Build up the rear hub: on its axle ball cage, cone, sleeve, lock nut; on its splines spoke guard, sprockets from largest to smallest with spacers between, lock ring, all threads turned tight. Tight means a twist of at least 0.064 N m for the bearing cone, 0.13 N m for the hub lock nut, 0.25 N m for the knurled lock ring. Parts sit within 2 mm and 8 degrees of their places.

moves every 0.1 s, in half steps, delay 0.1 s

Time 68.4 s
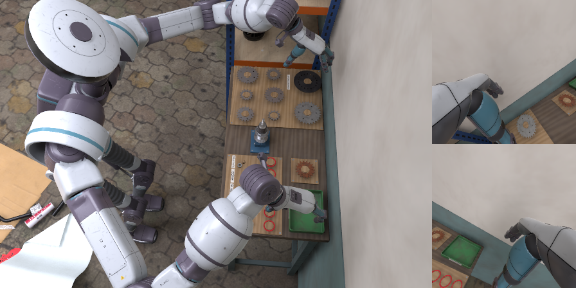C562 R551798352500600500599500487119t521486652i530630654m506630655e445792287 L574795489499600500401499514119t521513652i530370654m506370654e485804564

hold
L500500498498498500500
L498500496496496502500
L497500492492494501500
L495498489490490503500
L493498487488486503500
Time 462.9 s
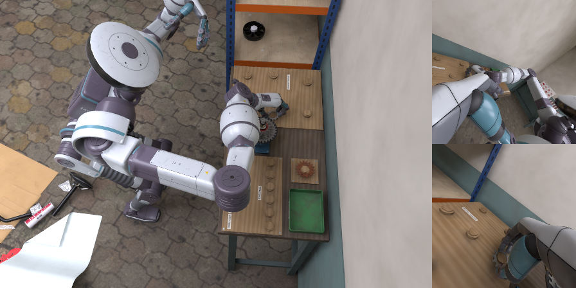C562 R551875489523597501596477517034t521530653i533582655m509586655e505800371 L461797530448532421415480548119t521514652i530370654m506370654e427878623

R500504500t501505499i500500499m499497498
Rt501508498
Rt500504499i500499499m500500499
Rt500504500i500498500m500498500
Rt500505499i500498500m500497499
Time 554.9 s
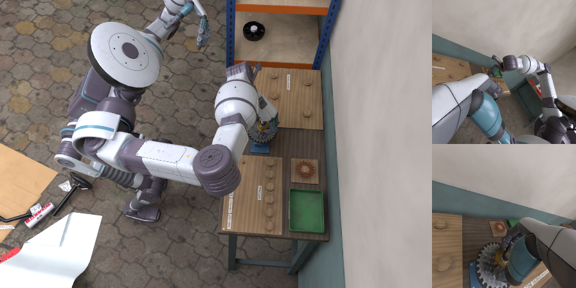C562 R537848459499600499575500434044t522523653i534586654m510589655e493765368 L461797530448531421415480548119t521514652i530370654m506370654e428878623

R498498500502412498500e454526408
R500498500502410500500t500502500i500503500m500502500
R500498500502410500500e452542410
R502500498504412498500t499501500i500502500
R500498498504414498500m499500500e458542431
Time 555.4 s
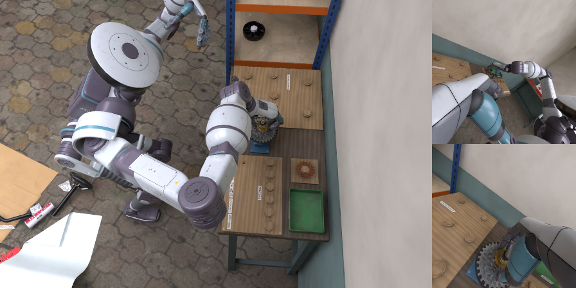C562 R537848459499600498600501509050t522522653i534591654m510593655e482772347 L461797530448531421415480548119t521514652i530370654m506370654e428878623

R500498498504420500500
R502498500504426500500
R504500500504442500500e489532477
R504498500504470500500
hold
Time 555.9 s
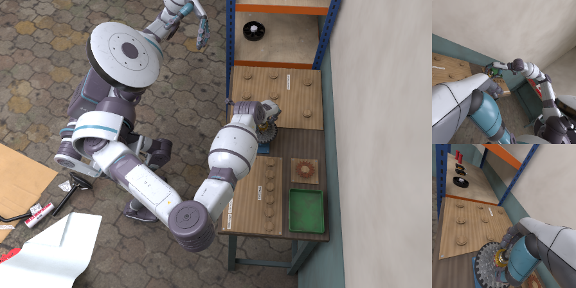C562 R537848459500600499571501570050t521522653i534592654m509594655e476782335 L461797530448531421415480548119t521514652i530370654m506370654e428878623

hold
R500500500500500500500
hold
Rt500503501i500498501m500497500
Rt500505501i500497501m500495500
Rt500500501i500496500m500495500
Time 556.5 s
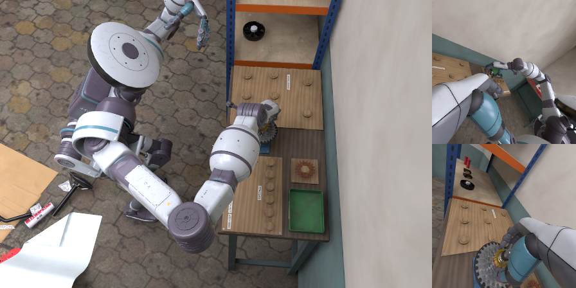C562 R538848459500600500568500573049t521523653i534592654m509593655e475782334 L461797530448531421415480548119t521514652i530370654m506370654e428878623

Rt500499500i500494500m500495500
Rt500499499i500494500m500495500
Ri500495500m500495500
Ri500499500m500495500
Rt500505499i500497499m500498499
Rt501508499i499496499m500498499
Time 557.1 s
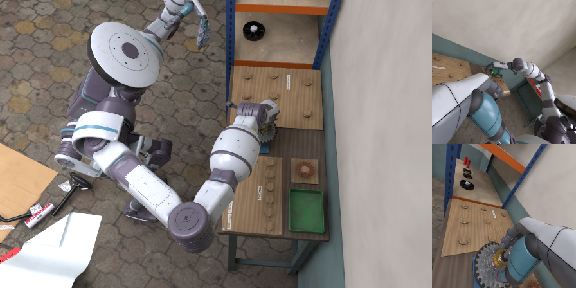C562 R538848460500600500568500573039t521524653i534584654m509584654e475782334 L461797530448531421415480548119t521514652i530370654m506370654e428878623

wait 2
Rm500497500
hold
Rm500497499
R500502500500510500500
R500502500500530500500m500498499
R500502500500546502500
R500502500500552502500t502508499i500496499m500496499e510470521
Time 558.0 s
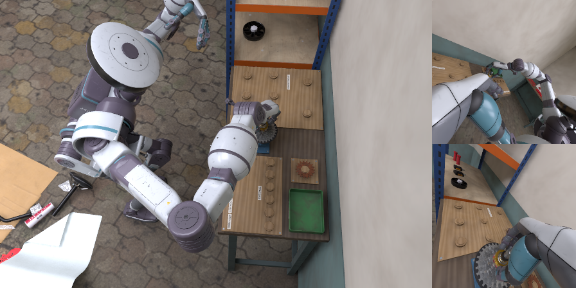C562 R538848459500600500578500563038t520525653i533583654m509584654e475781335 L461797530448531421415480548119t521514652i530370654m506370654e428878623

R500502500498554500500
R500504498498554500500t502506500i500497500
R500504498498554500500e522472537
R500504500498554500500
R500504502498554500500t504508499i499496499m500495499
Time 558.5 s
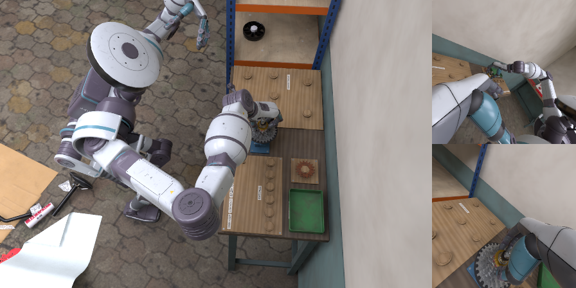C562 R538847459500600501598500519037t519525653i534583655m509584654e479774342 L461797530448532421415480548119t521514652i530370654m506370654e428878623

R500504502498552502500t504510499i499495499m500494499e528472552
R500504500498552502500t503507499i499497499m500495499
R498504500498554502500e536496551
R498504500498554502500t504508499m499493498e543516549
R500506498498554502500
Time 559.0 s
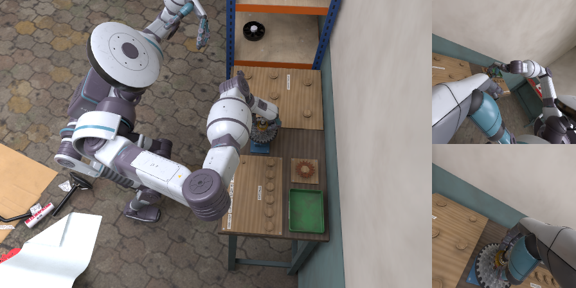C562 R538847459500600501596500471037t519526653i534582654m510585655e486770354 L461797530448531421415480548119t521514652i530370654m506370654e428878623

R498506500498554502500
R498504502498554502500e526484555
R498504502498554502500e519470561
R498504500498554502500t503507499i500498500m500494498
R498506502500544502500
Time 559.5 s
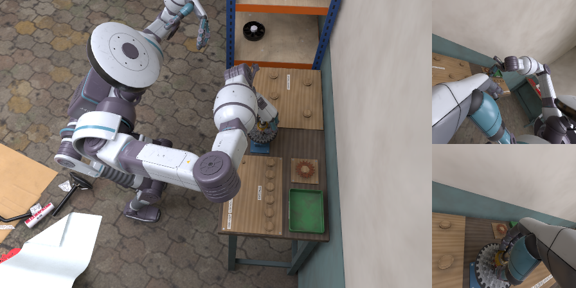C562 R538847459501600500571500430037t520526653i534581654m509585655e494768367 L461797530448531421415480548119t521514652i530370654m506370654e428878623

R498504502500524502500
R498504500
hold
hold
Rt501503500i500499500m499496499
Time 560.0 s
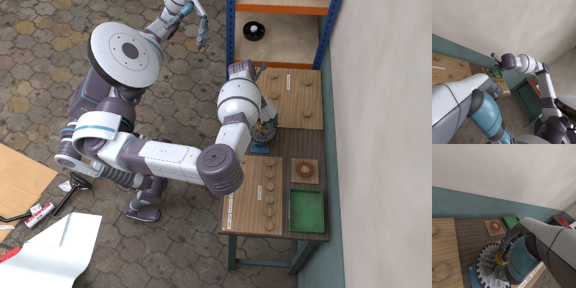C562 R538847459501600500560499420037t522526653i534582655m510585655e496767372 L461797530448531421415480548119t521514652i530370654m506370654e428878623

R498504502500498502500t500501500m500499500
Rt500499500i500501500m500501500
R498504500502496502500
R498504500502488502500t500499500i500501500m500501500e495500491
R500504500500476502500t500498500i500501500m500502500
R500504502500450500500t500495500i500505500m500506500e481502459
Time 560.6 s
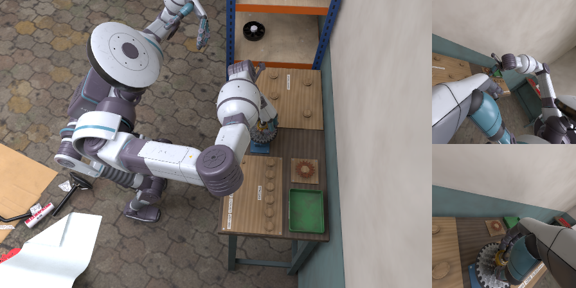C562 R538847459500600500563500423040t522525653i534583655m509586655e495767371 L461797530448531421415480548119t521514652i530370654m506370654e428878623

R500504502502426500500t499494500i499510500m500509500
R498500500502412500500t499496500i499511499m500508500e458520411
R498498498502410500500t499500500i499506500m500503500
R498498498502410500500t500502500i500501500m500499500e451536406
R500500500502410500500t500503500e452540414
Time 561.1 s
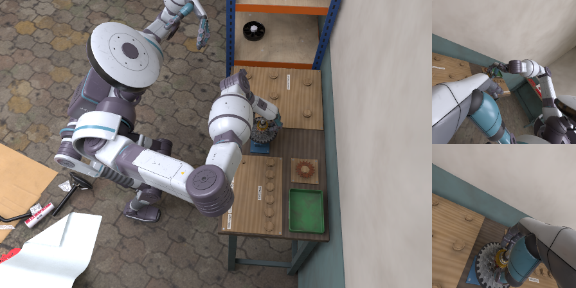C562 R537848459499600499597500476056t521519653i534595654m509596655e488771355 L461797530448531421415480548119t521514652i530370654m506370654e428878623

R502500500502412498500t500503500m500498500
R502500498504414498500i500499500e458546431
R500500498504418500500
R502496498504424500500e475536459
R502498500504442500500
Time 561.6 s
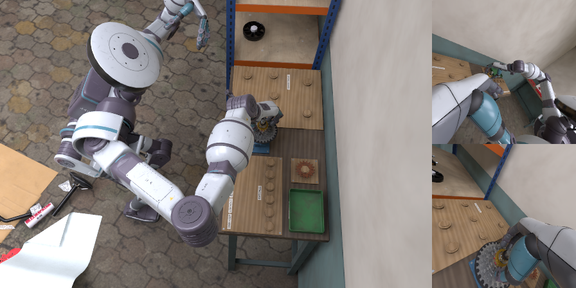C562 R537848459500600498585501552050t522522653i534593655m509593655e477781337 L461797530448531421415480548119t521514652i530370654m506370654e428878623

R502498500504470500500
R502500500
hold
hold
Rt500499500i500497500m500497500
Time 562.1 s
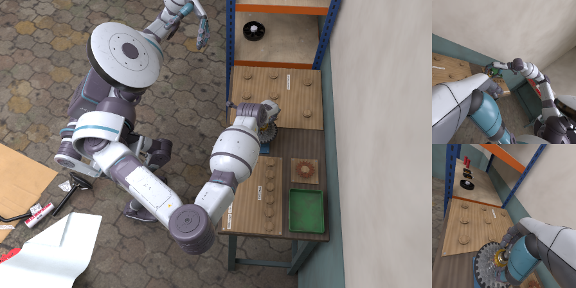C562 R537848459500600500569500573050t522523653i534593655m509593655e476785334 L461797530448531421415480548119t521514652i530370654m506370654e428878623

Ri500495500m500495500
Ri500495500m500495500
Ri500495500m500495500
Rt500501500i500495500m500495500
Ri500495500m500495500
Ri500499500m500499500
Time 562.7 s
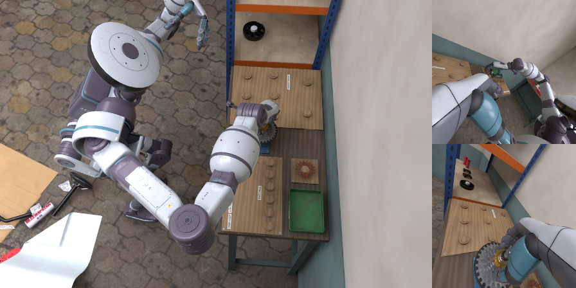C562 R538848460500600500569500573043t521522653i534586655m509586655e476785334 L461797530448531421415480548119t521514652i530370654m506370654e428878623

Rt500507499i499498499m500498499
hold
Rt500507499i500496499m500496499
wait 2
R500502500500508500500
R500502500500530500500e501480508
R500502500500546500500
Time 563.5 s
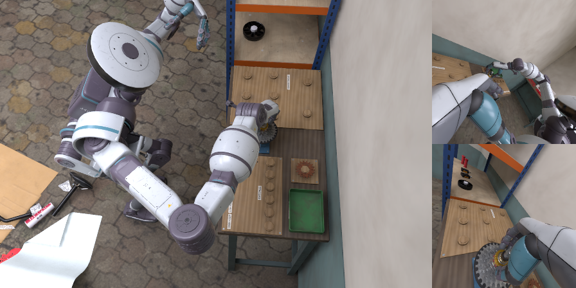C562 R538848459500600500572500569038t521525653i534583654m510584654e476785334 L461797530448531421415480548119t521514652i530370654m506370654e428878623

R498502500500552500500
R498502500500554502500t504506500i499497500m499496499e517472530
R500504500498554502500
R500504500498554500500
R500504500498554500500t503506499m500494498e527474543
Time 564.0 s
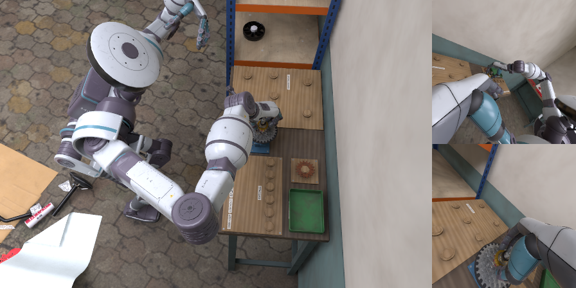C562 R538847459500600501596500529037t520526653i534582654m509585655e479778339 L461797530448531421415480548119t521514652i530370654m506370654e428878623

R500504498498554500500
R500504500498554500500e528468552
R500504500498554502500
R498504500498554502500
R498504500500554502500t502508499i500497499e527476558
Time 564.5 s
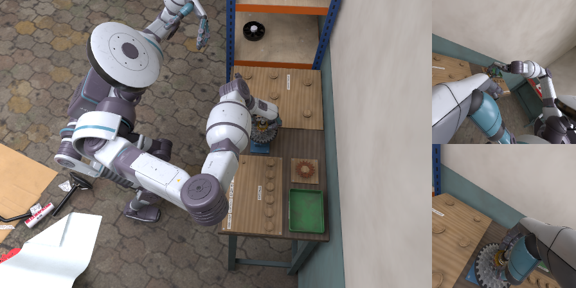C562 R538847459500600501598500481037t521526653i534582655m509585654e485771351 L461797530448532421415480548119t521514652i530370654m506370654e428878623

R498504500498554502500t502506500m499494499
R498504500498554502500
R500504502498554502500
R498504500498556502500
R498506500500556502500e524494553
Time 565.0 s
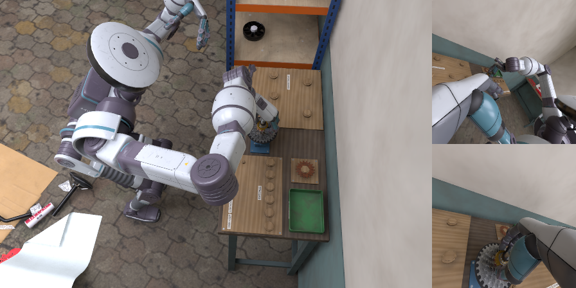C562 R538847459500600500575500434037t521526653i534581654m509585655e493767367 L461797530448532421415480548119t521514652i530370654m506370654e428878623

R498506502500544500500
R498504502498524502500
Rt504507499i499499500
hold
hold
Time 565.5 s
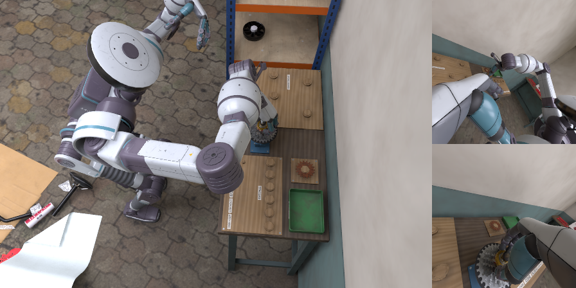C562 R538847459500600499560499420037t522526653i534582654m509585655e496766373 L461797530448531421415480548119t521514652i530370654m506370654e428878623

R498506500502500500500t501503500m500496499
Rt499500500i500499500m500499500
R498506502502498500500t499499500i501500500m500501500
R500506502500496502500t499499500
R500504500500490502500t499499500i500501500m500502500
R500504500502478500500t499498500
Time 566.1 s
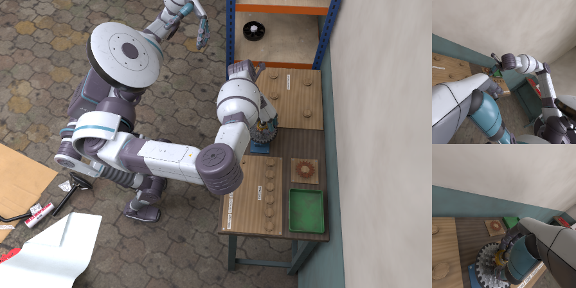C562 R537847459500600500562499421039t522525654i535583655m509586655e496766372 L461797530448531421415480548119t521514652i530370654m506370654e428878623

R500504500502450500500t499495500i499505500m500506501e479506453
R500502502502424500500t500494499i499510499m500509500
R498500500502412500500i499510499e458518413
R498500498502410498500t500500499i500506500m500503499
R500500500502410498500t500503500i500501500m500499499e452536408
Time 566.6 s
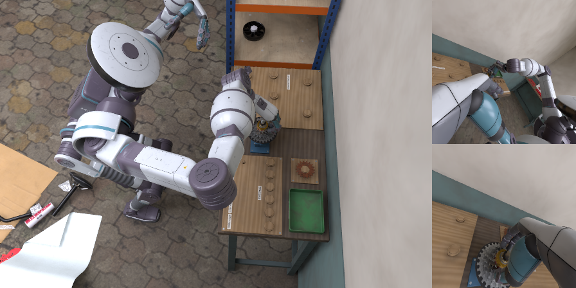C562 R537848459499600499592500461054t521519653i534592654m509594655e490769359 L461797530448531421415480548119t521514652i530370654m506370654e428878623

R500500500502412500500t500504501m500498500
R502498500504412500500i500498500e453544420
R502500498504414500500t500502500
R500500498504420500500e466542444
R500498498504426500500
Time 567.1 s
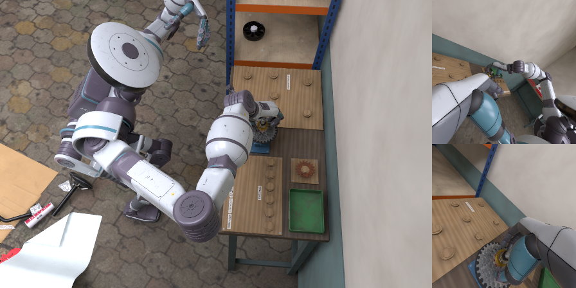C562 R537848459499600498592501539050t522522654i534593654m509593655e479778339 L461797530448531421415480548119t521514652i530370654m506370654e428878623

R502498500504442498500e485528474
R504500500504470500500
hold
R500500500502498500500
hold
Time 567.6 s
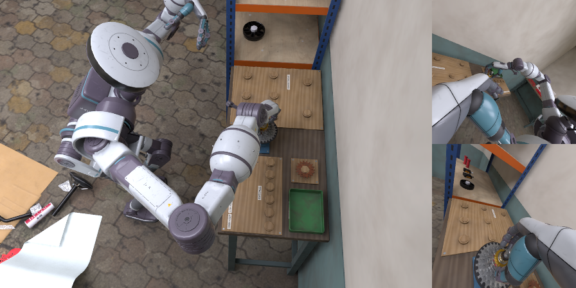C562 R538848459500600500569500573050t522523653i534593654m509593655e476784334 L461797530448531421415480548119t521514652i530370654m506370654e428878623

hold
Rt500502500i500498500m500497500
Rt500504500i500496500m500495500
Rm500495500
Rt500499500i500496500m500495500
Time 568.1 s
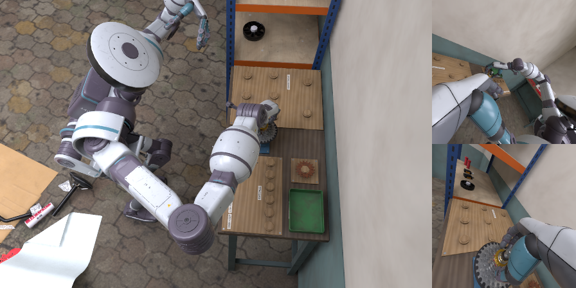C562 R537848459500600500568500573045t522524653i534590654m509590655e475784334 L461797530448531421415480548119t521514652i530370654m506370654e428878623

Ri500496500m500495500
Ri500496500m500495500
Ri500496500m500499500
Ri500496500
Rt500502500i500501500m500499499
Rt500507500i499499500m500496499
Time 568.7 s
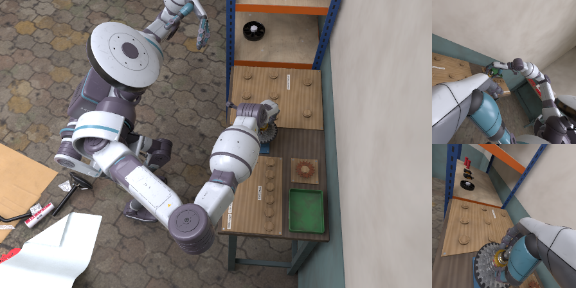C562 R538848459500600500568500573041t521524653i534585654m509585654e475784334 L461797530448531421415480548119t521514652i530370654m506370654e428878623

hold
Rt500506499i500497499m500496499
Rt500506499i500496499m500495499
hold
R500502500500510500500i500498500
R500502500500530502500
R500502500500546502500
R500504500500554500500t503507499i499497499m500494498e510470521
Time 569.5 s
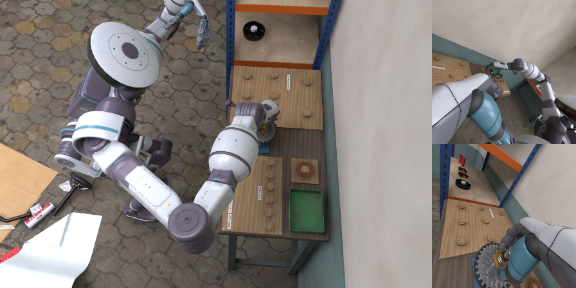C562 R538847459500600500575500566038t520526653i534584654m509584655e476783334 L461797530448531421415480548119t521514652i530370654m506370654e428878623

R498504500498554500500
R498502502498554500500
R500504500498554500500e524472539
R500504498500554502500
R500504498500554502500t505508499i500498500
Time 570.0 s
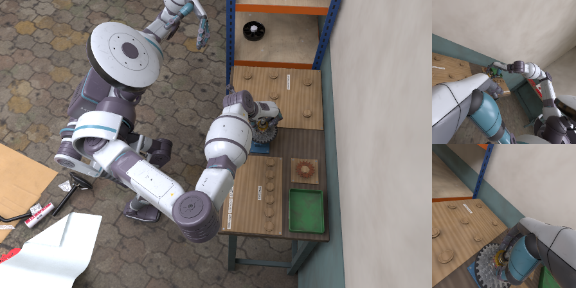C562 R538847459500600501598500520037t519526653i533583654m510584654e481775343 L461797530448531421415480548119t521514652i530370654m506370654e428878623

R500504500498554500500e530470554
R498504502498554500500t506507500i500498500m499494499
R498504502498556502500
R500504500498556502500e531478562
R500504500498554502500
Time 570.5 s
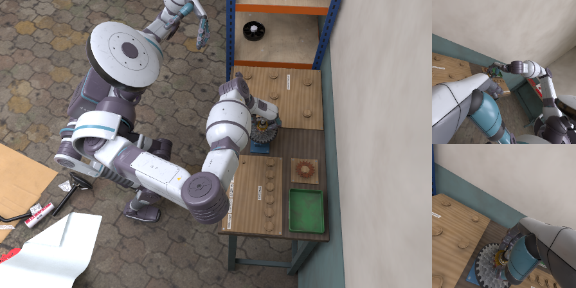C562 R538847459501600501597500476037t522526653i534582654m509585655e486770353 L461797530448531421415480548119t521514652i530370654m506370654e428878623

R498504500498554502500
R498506500498554502500e527486558
R498506500498554502500t501506499i500499500m499493498
R498506502500554502500
R500506502500544502500
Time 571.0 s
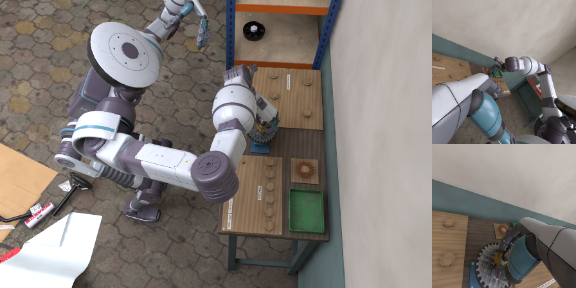C562 R538847459501600501575500434037t522526654i534582654m509585655e493766367 L461797530448532421415480548119t521514652i530370654m506370654e428878623

R500504502498524502500
hold
hold
Rt501504500m500494499
R498506500502500502500t500502500i500499500m500498500
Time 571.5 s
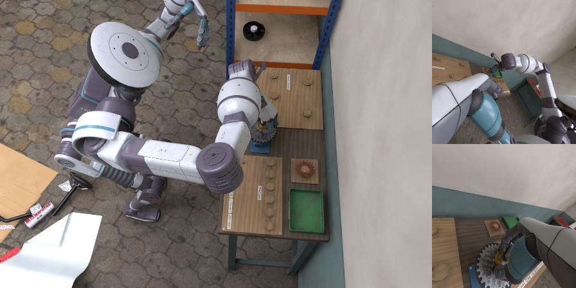C562 R538847459501600499560499420037t523526653i534582654m509585655e496766373 L461797530448531421415480548119t521514652i530370654m506370654e428878623

Rt500499500i500501500m500501500
R498506500502496500500e496496498
R498506500500488500500t500499500i500501500m500501500
R498504500500478500500t500499500i500501500m500502500
R500504500502452502500t500497500i500503500m500504501
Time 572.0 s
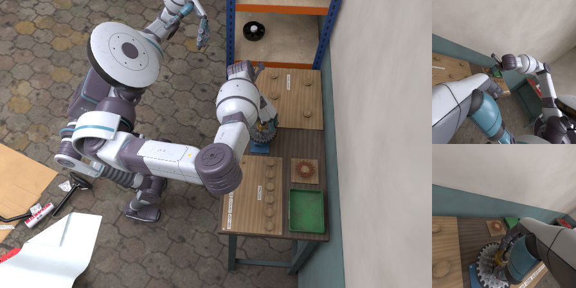C562 R537847459500600499565499424040t523525654i534584655m509586654e495765372 L461797530448531421415480548119t521514652i530370654m506370654e428878623

R500504500502426502500t499494500i500508500m500508500e468514428
R500502498502412500500t499495500i499510500m500508500
R500500500502410498500t499498500e453526404
R500498500502410498500t499501500i499502500m500501500
R500498500502410498500t500503500i500499500m500498500e450542408
